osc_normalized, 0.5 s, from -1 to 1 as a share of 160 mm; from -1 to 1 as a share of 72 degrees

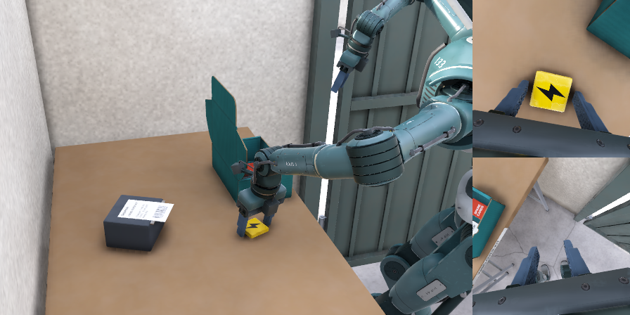R 418 -119 226, 35 0 -94, 0 -100 0, 41. L 437 390 15, 22 -9 -97, -41 -91 -1, 73. Base. Camera -23 1334 756, 42 -78 -47, -88 -48 1

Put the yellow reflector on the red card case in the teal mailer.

[0.000, 0.000, 0.000, 0.000, 0.000, 0.000, 0.25, -0.002, -0.003, -0.003, 0.000, 0.000, 0.000, -0.18, 0.000, 0.000, 0.000]
